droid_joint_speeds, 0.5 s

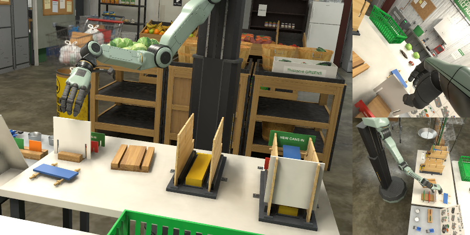R joints 24 37 65 33 -65 -59, 799 -192 193, 25 -8 -96, 87 47 18, 41, tips 20 26 149, 27 86 150, 5 86 150, -16 87 146. Torso joints 751. Base. Camera 1909 780 624, -86 -42 -29, -46 88 7

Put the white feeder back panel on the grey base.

[0.02, 0.03, -0.28, 0.09, 0.20, -0.18, 0.64, 0.000, 0.000, 0.000, 0.000, 0.000, 0.000, 0.000, 0.000, 0.000, 0.000, 0.000, 0.000, 0.000, 0.000, 0.000, 0.000]
